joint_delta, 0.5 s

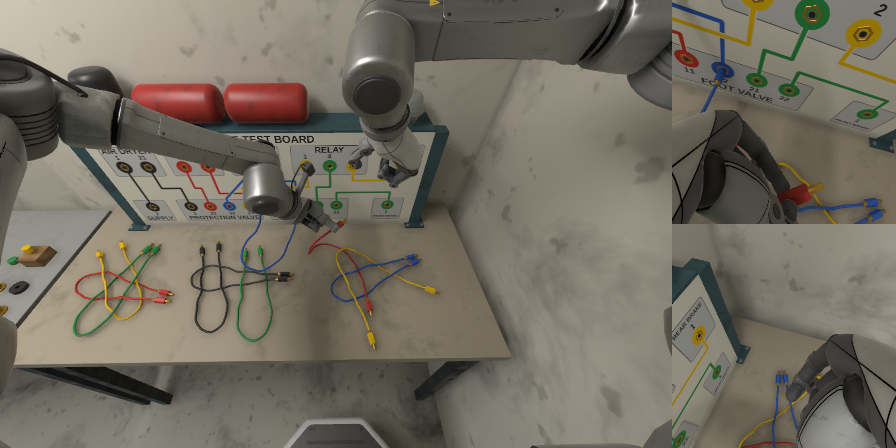R joints 102 50 -77 110 -95 99 3, 555 -80 403, 44 36 -83, 1 -92 -40, 36, tips 13 14 126, 16 86 127, 7 47 80, -11 44 71. L joints 94 48 -108 102 -106 27 -49, 580 -5 208, -15 -76 -63, -79 -29 54, 0, tips 18 -40 123, 19 -62 124, 7 -49 68, -11 -47 60. Torso joints 824. Base. Head -1 47. Camera 137 -1 702, 68 -1 -74, -1 -100 0

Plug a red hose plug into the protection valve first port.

R500500500500500500501499t500500500i500501500m500500500r500500500 L492562530520478541705500t504467481i507530478m500500500r500501500 B500500500
